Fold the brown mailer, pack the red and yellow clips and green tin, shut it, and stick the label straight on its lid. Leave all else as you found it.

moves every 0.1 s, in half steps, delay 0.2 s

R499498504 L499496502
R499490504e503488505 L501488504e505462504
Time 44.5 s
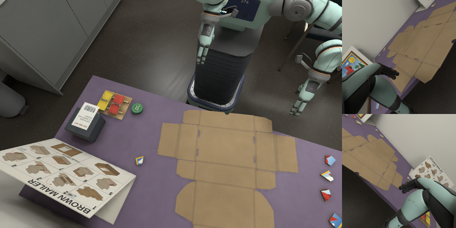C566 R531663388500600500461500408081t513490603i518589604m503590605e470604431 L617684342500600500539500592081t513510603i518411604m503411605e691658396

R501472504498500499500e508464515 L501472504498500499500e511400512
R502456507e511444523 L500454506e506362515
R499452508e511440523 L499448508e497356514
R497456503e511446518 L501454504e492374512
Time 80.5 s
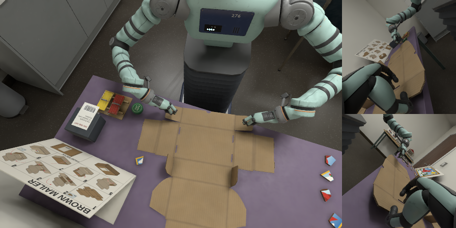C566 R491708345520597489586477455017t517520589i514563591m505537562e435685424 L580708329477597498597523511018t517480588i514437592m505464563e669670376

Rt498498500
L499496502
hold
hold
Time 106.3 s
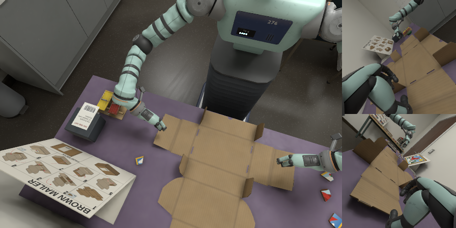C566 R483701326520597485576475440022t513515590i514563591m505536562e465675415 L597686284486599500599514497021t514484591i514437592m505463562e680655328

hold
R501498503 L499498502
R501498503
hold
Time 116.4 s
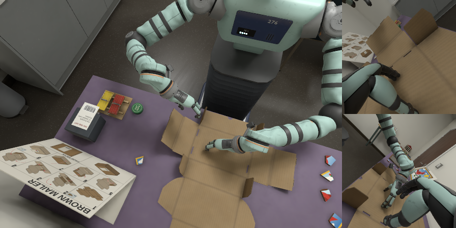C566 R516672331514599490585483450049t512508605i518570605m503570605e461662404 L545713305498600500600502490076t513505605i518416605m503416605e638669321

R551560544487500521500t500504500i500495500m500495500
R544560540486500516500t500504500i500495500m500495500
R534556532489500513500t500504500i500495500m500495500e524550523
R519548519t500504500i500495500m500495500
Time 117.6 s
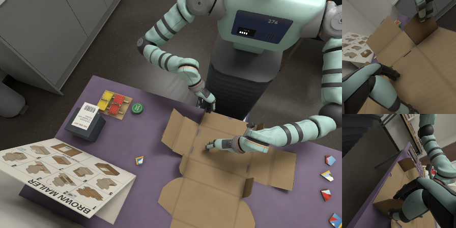C566 R533701346492597477587496450016t513523605i518551606m504551606e469681417 L545713305498600500600502490076t513505604i518416605m503416605e638669321

Rt500505500i500494500m500494500
Rt500505500i500495500m500495500
Rt500505500
Rt500505498i500496498m500497498
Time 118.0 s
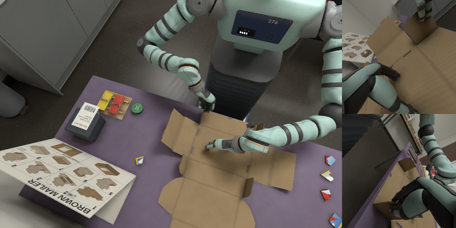C566 R533701346492597477587496450005t513528605i518545606m503545606e469681417 L545713305498600500600502490076t513505604i518416605m504416605e638669321

Rt501514495i499491496m500495497
Rt503522491i499487494m501492495
R499496497502500501500t503524489i499488493m501491495
R494484481507500498500t504526489i499487494m501491496
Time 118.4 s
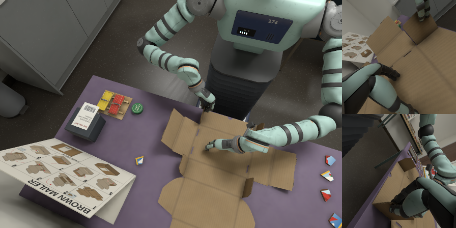C566 R533701346492597477587496450000t512530605i517540605m503543605e469681417 L545713305498600500600502490076t513505604i518416605m504416605e638669321

R489474465512500496500
R485476455514500496500i500486493m499491495
R483480450515500494500t503524489m499490494e501480452
R484488448515500494500
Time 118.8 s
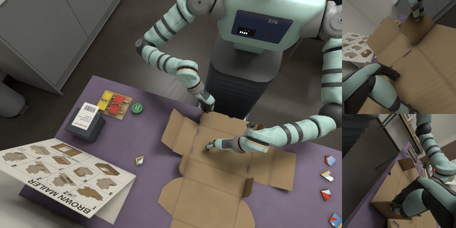C566 R531698343493598482587497450000t513531604i517540605m505543606e468677412 L545713305498600500600502490076t513505604i518416605m503416605e638669321

R482496448514500496500 Lm500499502
R482502448514502496500
R482510448512502496500 L504514501501500496500m501499502
R483520450513500494500 Lt502500500
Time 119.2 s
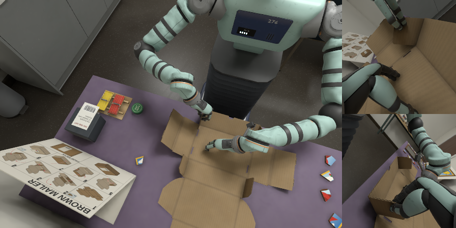C566 R528695333497600494587499450000t513531605i517539605m504543606e468672401 L545713305498600500600502491076t512505605i518416605m503416605e638669321

R484526453515500494500 Lm501500501
R485532457514500496500
R487536464511500497500
R494524481507500498500 Lt502500500
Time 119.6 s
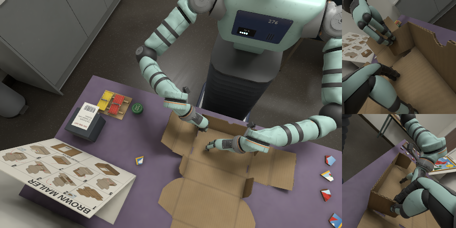C566 R524699321502600507587502450000t512531604i517539604m504543606e473670390 L545713305498600500600502491076t513505604i518416605m503416606e638669321

R497510495i499488494 Lm501500501
Ri499486493m500491495
hold
R499500497500500500500 Lm502501501
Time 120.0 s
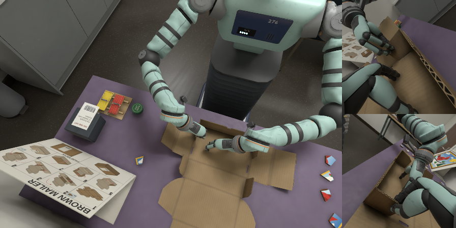C566 R523702318504599512587502451000t512530604i517539604m504542605e474670388 L545713305498600499600502491076t512504604i518416605m502415605e638669321

Lt503501500
hold
Lm502501501
R500498500500500500500
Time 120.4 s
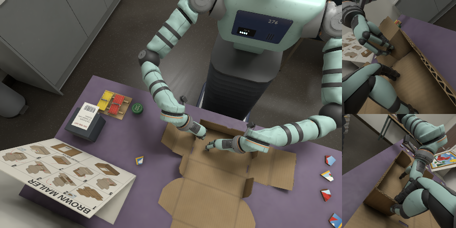C566 R523701318504599512587502451000t512530605i517538604m501542605e474670388 L545713305498600500600502491076t513505604i518416605m503416605e638669321

hold
hold
hold
R500498500500500500500 Lm501501501
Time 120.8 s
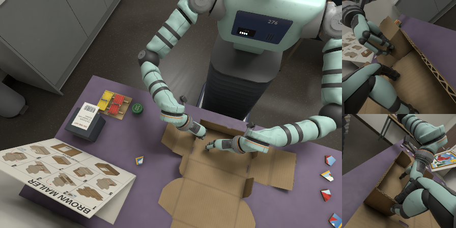C566 R523701318504599512587502451000t512530605i517539604m501542606e474670388 L545713304498600500600502491077t513505604i518416605m504416605e638669321

hold
Lt501500501
Rt504525489m503490494
hold
Rt502514495i499492496m502494497 L504514501m502502501
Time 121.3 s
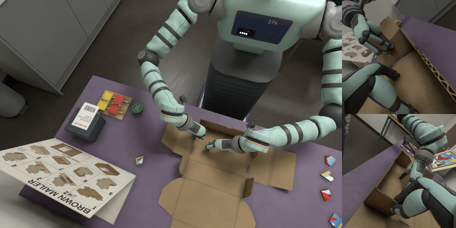C566 R523701318504599512587503451000t512530605i517539604m501542605e474670388 L545713304498600500600502491076t513505605i518416605m503416605e638669321

Rt500501500i500499500m500499500
Rt500499500i500501500m499501500
Rt500499500i501501501m499502500
Rt500499499i500502500m500503499
Rt500499500i501504501m500503500
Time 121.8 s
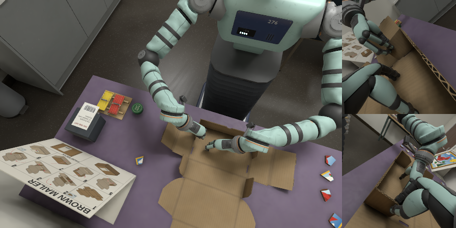C566 R523701318504599512587502451001t511527605i516539604m501543606e474670388 L545713304498600500600502491076t513505605i518416605m504416605e638669321

Rt501494499i501514500m500510500 Lt500499500m501501502
Rt501488500i501519501m500513500
Rt501491500i501516500m501513500
Rt501496500m502508500 Lt499499500
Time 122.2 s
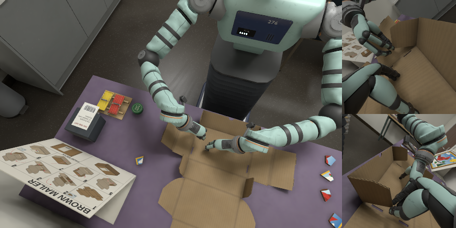C566 R523701318504599512587503451007t512526605i517544605m501547605e474670388 L545713304498600500600502491077t514505605i518416605m504416605e638669321

Rt500501500 Lt499499499
hold
Rt500501500
hold
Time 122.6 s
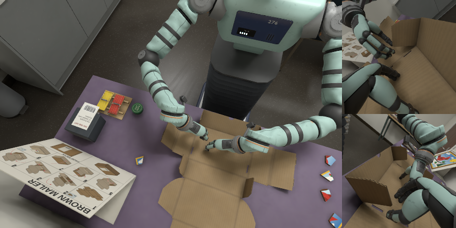C566 R523701318504599512587503451029t513518605i518559605m503559605e474670388 L545713304498600500600502491077t513505604i518416605m504416605e638669321

Lm500502501
R497496501497502501500 Lt499499501
R494480500492502504500
R489448494483504507500 Lt499498501
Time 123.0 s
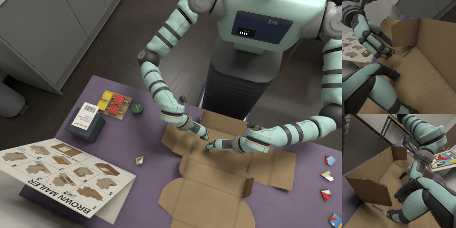C566 R523701318504599512587503451028t513519604i518560605m503559605e474670388 L545713304498600500600502491077t513506604i518416605m504416605e638669321

R487432483476506509500
R483442469479504508500
R473464453488502504500
R467490434
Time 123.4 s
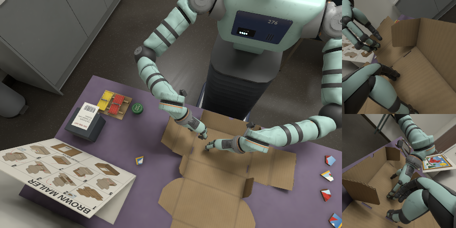C566 R520690315499600498585500448028t513519604i518560605m503559605e471666390 L545713305498600500600502491077t513506604i518416605m503416605e638669321

R465504423498500499500 Lt500498501m501502502
R463508420
R463510420 Lm501502502
R463510420
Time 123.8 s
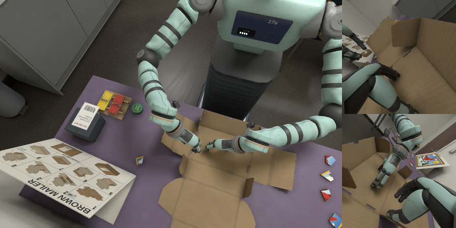C566 R513689300498600495585499448028t513519604i518560605m503559605e475662382 L545713305498600500600502491077t513505605i518416605m503416605e638669321

R470508437
R487504470 Lt500499500m501501501
Lt500496501i500503501m500502501
Lt500492501i499506501m500503500
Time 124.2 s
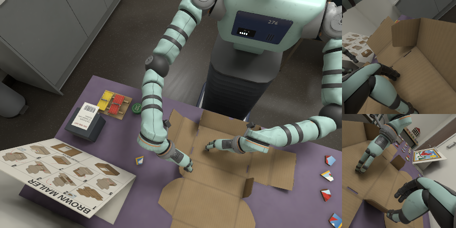C566 R506691285498600495585499448028t513519604i518560605m503559605e486656369 L545713304498600500600502491076t513505605i518416605m504416605e638669321

Lt500491502m500504500
hold
R500502500t500502500i500498500m500497500 Lt500493501
R498518499t500505500i500496500m500495500 Lm500503501
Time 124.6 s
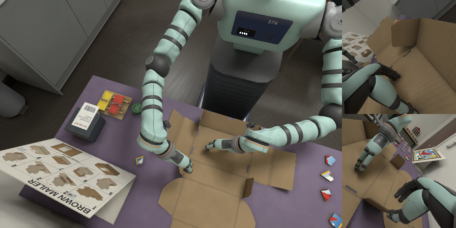C566 R506691285498600494585499447028t513519604i518560605m503559605e486656369 L545713305498600500600501491074t513504605i517420606m503416605e638669321

R499536497499502502500t500505500i500496500m500495500 Li500502500
R499544497t500505500i500496500m500495500 Lt500494501
R499544497t500504500i500496500m500495500 Lt500496501i500501500m501502501
R498528499t500504500i500496500m500495500 Lt500497501i501500500
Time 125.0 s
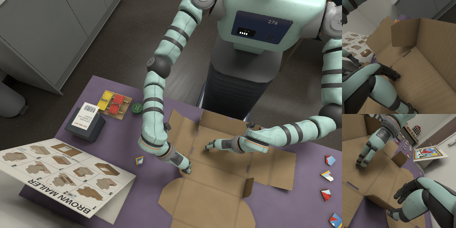C566 R505696284497600494585499447020t513523605i518556605m503555605e487658369 L545713305499600500600501491074t512504605i517419606m503416605e638669321

Rt500504500i500496500m500494500 Lt500498500i500499500
Rt500504500i500495500m500494500 Lm500501501
R502498501t500505500i500495500m500494500
Rt500505500i500495500m500494500 Lt500498500
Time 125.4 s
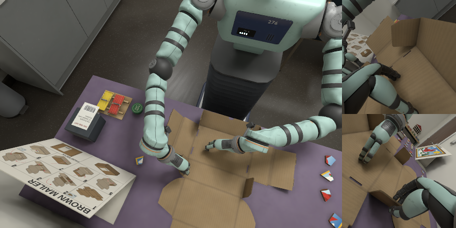C566 R505701284497600494585499447009t513528605i518551605m503548606e488660369 L545713305499600500600501491075t513504605i518419606m503416605e638669321

Rt500500499i500495500m500499500 Li500499500
Ri500495500 Lt500499501
R499498502t500505498m501496498
R506488513495500503500t501515496i499494497m501493497 Lt500499500
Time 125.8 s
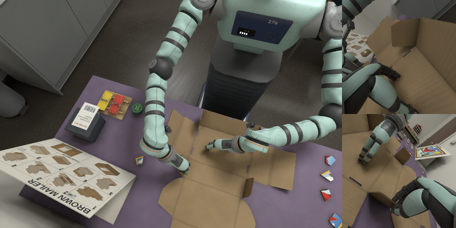C566 R505701284497600494585499447004t513528604i518545606m503546606e488660369 L545713305499600500600501491075t512505605i517418606m503416604e638669321

R514476528488500504500t502523492i499490494m501490496 Lt500498500
R519474538486500504500t504525490i499488493m501488494 Lt500495500i500502500m500502501
R520478540489500503500 Lt500496501i500501500
R520482540488500504500m500487493 Lt500497501m499502501
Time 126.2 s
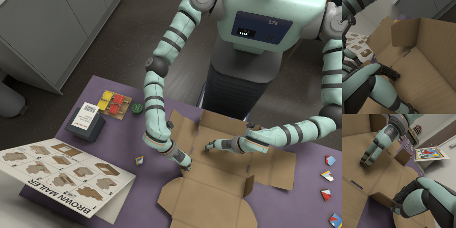C566 R507698287494599487585498447000t511532604i517542604m503546607e484663373 L545713305499600500600501491075t513505605i518418606m504416604e638669321

R522486541488500504500 Li500499500
R524492542489500503500 Lt499498500m499501501
R523498544489500503500
R523506544488500504500
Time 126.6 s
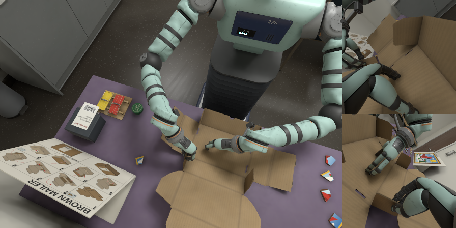C566 R512696297491597476585495447000t510533604i518541604m501545606e476669386 L545713305499600500600501490075t514505605i518418606m505416604e638669321

R524514542490500505500t508523489i498491495 Lt499499500
R521522539490500505500e500536538
R520526536491500503500
R516528528493500502500
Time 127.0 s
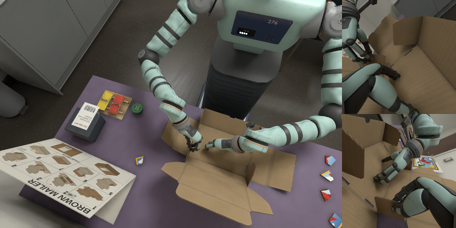C566 R517698305487593466585493448000t509533604i515542604m501544606e474675395 L545713305499600500600501490076t514505604i518418606m505415604e638669321

R511528518495500503500 Li500499500
R506520508497500501500
hold
Rt509522490i502489495m503490495
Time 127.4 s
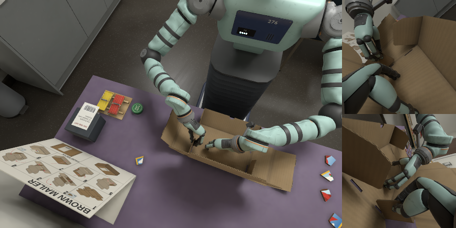C566 R520702310485591461585492448000t509533604i514543604m501544605e474680400 L545713305499600500600501490076t513504604i518417606m505415604e638669321

hold
L505510497t499500500
L505490497t499501500i500499500m498500501
L505462497501498498500t499504499i500496499m498498501
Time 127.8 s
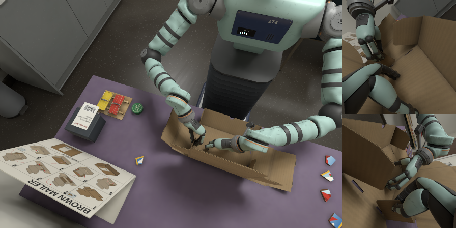C566 R520702310485591461585492449000t510533604i514543604m501544605e474680400 L545713305499600500600501490076t513504604i518417606m505415604e638669321

L513426500500490500500t500506499i500495499m499495500
L522404503500478500500i500495499
L528400505500472500500
L530402506502472501500
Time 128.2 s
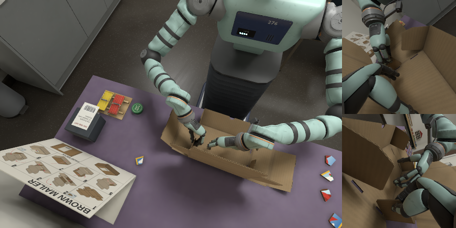C566 R520702310485591461585492449000t510533604i514543604m501544605e474680400 L547702305499600500600501496081t513509604i518413605m503412605e640664319

L530422504510472508500
L534446501518470516500
L538472500525470527500
L539492502532468536500
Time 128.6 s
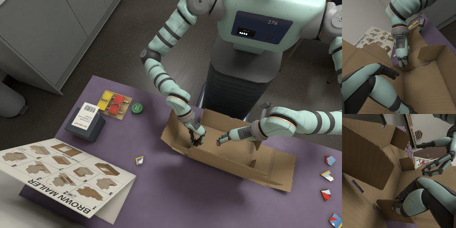C566 R520702310485591461585492449000t510533604i514543604m501544605e474680400 L553683305494600503598505519081t513510603i518412605m503411605e649653315

L541502503535468541500
L541506503533468540500
L541506503533468540500
L539508504533468540500
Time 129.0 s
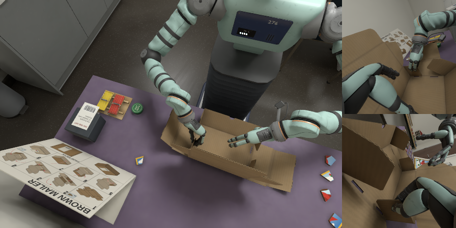C566 R520702310485591461585492449000t510533604i514543604m501544605e474680400 L562681306461589523584525549081t513510603i518413605m503410605e669662325

L539508504533468540500e553560570
L538508506535466541500e544562578
L538508506535466541500e536562582
Ri502488494m503491496 L537508508533468540500e526564587
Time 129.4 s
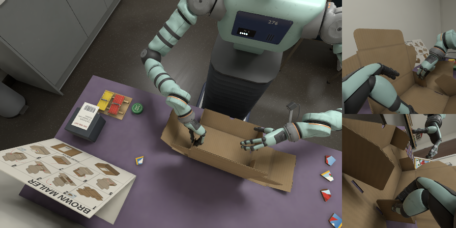C566 R520702310485591461585492449000t510533604i514543604m501544605e474680400 L570682307430565529559531575081t513510603i518413605m503410605e682674340

L535510508533468540500
L535510508533466540500
Ri499489495m500489495 L535508509533466540500
L533508509531468540500
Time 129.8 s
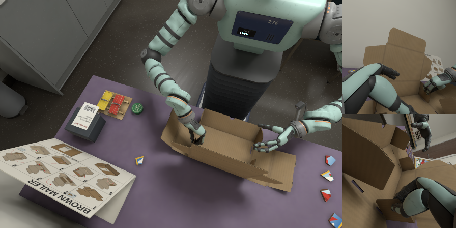C566 R520702310485591461585492448000t512533604i518543604m505544605e474680400 L577683308410537523533525591081t513510603i518413605m503410605e686684354

L521506507521478526500
L508502503
Rt508522490i501488494m502490495
hold
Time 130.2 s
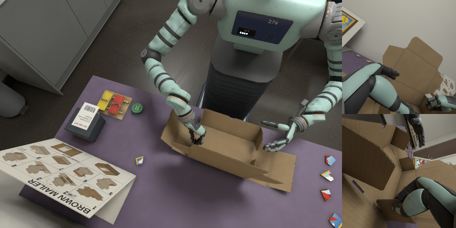C566 R520702310485591461585492449000t511533604i516543604m502544606e474680400 L583683309401513509511512599081t513510603i518413605m503410605e682697375

hold
Rm500489494
L496510501500502500500
Rm499488493 L492536499500506500500
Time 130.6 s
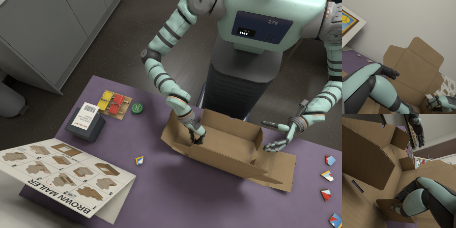C566 R520702310485591461585492448000t512533604i516543604m506544606e474680400 L583683309401512509511512599081t513510603i518413605m503410605e681698376

Rm498487493 L492548493500506500500
L492540485502504501500
Rm502491496 L489524477502504501500
Rm502493496 L485512474500506500500
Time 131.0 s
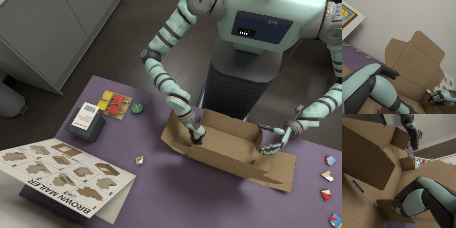C566 R520702310485591461585492448000t511533604i516543604m502544605e474680400 L581691308401512513514511598081t513510603i518413605m503410605e685693370

L484504473501510498500
Rm501490494 L485502470501512498500t499500500
L483502469498514499500
L480506470498514499500t495499500
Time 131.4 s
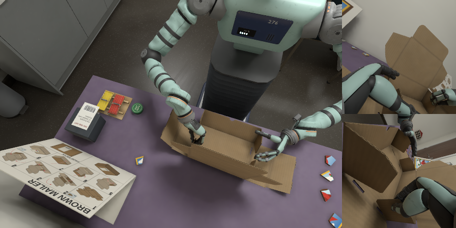C566 R520702310485591461585492448000t511533604i516543604m502544606e474680400 L578694302402511519520511597081t516511603i518413605m503410605e688680352

Rm499488493 L482510477499512497500t493499500
Rm498487492 L487512489499510497500t492499500
L492512497t490499499
Rm500489495 Lt489500499
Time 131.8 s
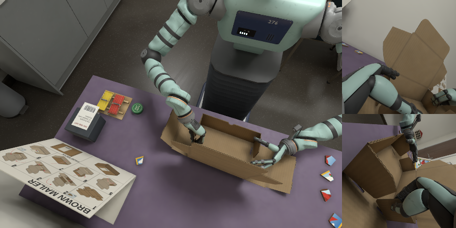C566 R520702310485591461585492448000t512533604i516543604m504544605e474680400 L574695296405512528530511595081t519510604i518413605m504411605e682666335

L497508503t487501499
Lt486502498
Rt509522489m502492496 Lt485502498m497499500
Lt485503498m497498500
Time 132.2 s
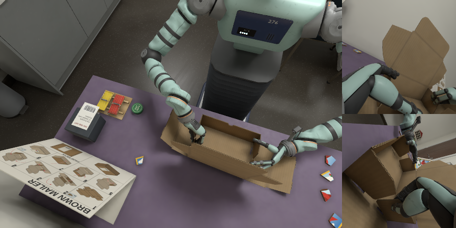C566 R520702310485591461585492449000t511533604i516543604m501544606e475680400 L574696296405512529530511595081t519509604i518412605m505411605e682665334

Lt491498500i500503501m497503500
L498514506497500501500t494494501i500502501m498501500
L498518506497500503500t495491502i500504501m498502500
Rt508521490m502491495 L498518506497500503500
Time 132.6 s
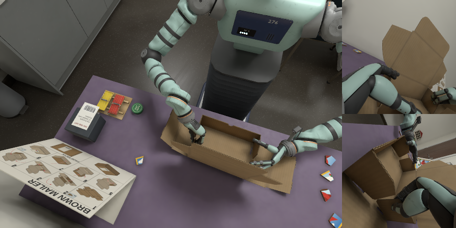C566 R520702310485591461585492448000t512534604i516543604m502544606e475680400 L574696296405512529530511595081t518507604i518414605m505412605e682665334

L498518506497500501500
hold
Rm501489494 L498514506
hold
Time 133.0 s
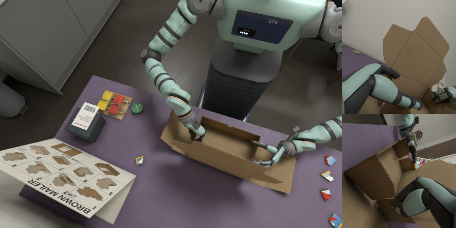C566 R520703310485591461585492448000t512534604i516543604m504544606e475680400 L574697296405512528530514594069t524497607i518417606m508413605e681667334

Rm500488493
Rm498486492
Rt504514495i501493497m499490495 L499512504500500500500
Rt501502499i500499499m505498499 L499514504497502501500
